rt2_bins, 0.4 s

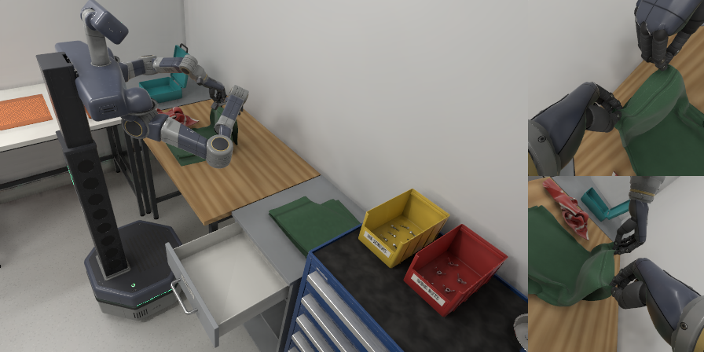R 539 -89 1014, 28 12 -95, 17 97 17, 0, tips 15 49 120, 22 59 126, 5 49 122, -13 50 122, -28 52 109. L 537 59 1006, 8 -2 -100, -96 26 -9, 0, tips 17 -49 121, 23 -58 126, 4 -53 124, -13 -50 122, -28 -51 110. Base. Camera -215 -1338 1857, 47 61 -63, 83 -56 8

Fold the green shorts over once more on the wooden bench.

0 127 128 129 127 129 128 255 128 128 128 128 128 128 128 128 128 128 128 128 128 128 128 127 128 128 128 128 128 255 128 128 128 128 128 128 128 128 128 128 128 128 128 128 128 128 128 128
